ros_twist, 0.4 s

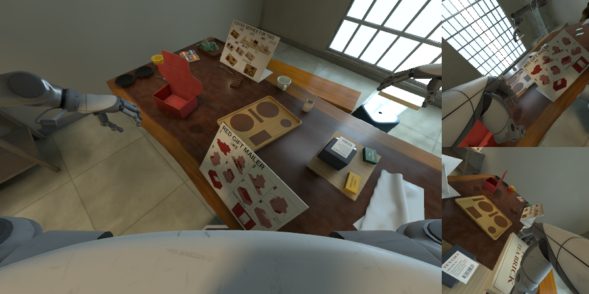R 614 -687 351, 4 -4 -100, 75 66 0, 104, tips 8 -20 128, 25 122 130, 7 121 133, -11 121 128. L 493 328 323, 7 -15 -99, -42 89 -17, 49, tips 13 -18 134, 25 -83 136, 7 -83 135, -12 -84 131. Base. Head 0 57. Camera 125 -1 758, 54 0 -84, 0 -100 0

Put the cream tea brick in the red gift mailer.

right_twist: {linear: {x: -0.003, y: 0.057, z: 0.003}, angular: {x: 0.00, y: 0.00, z: 0.07}}
right_gripper: {position: 0.104}
right_thumb: {thumb_x: 0.000, thumb_y: 0.003, thumb_z: 0.000}
right_index: {index_x: 0.000, index_y: 0.000, index_z: 0.000}
right_middle: {middle_x: 0.000, middle_y: 0.000, middle_z: 0.000}
right_ring: {ring_x: 0.002, ring_y: -0.003, ring_z: 0.001}
left_twist: {linear: {x: 0.000, y: 0.000, z: 0.000}, angular: {x: 0.00, y: 0.00, z: 0.00}}
left_gripper: {position: 0.049}
left_thumb: {thumb_x: 0.000, thumb_y: 0.000, thumb_z: 0.000}
left_index: {index_x: 0.000, index_y: 0.000, index_z: 0.000}
left_middle: {middle_x: 0.000, middle_y: 0.000, middle_z: 0.000}
left_ring: {ring_x: 0.000, ring_y: 0.000, ring_z: 0.000}
cmd_vel: {linear: {x: 0.000, y: 0.000}, angular: {z: 0.000}}
head: {pan: 0.00, tilt: 0.00}
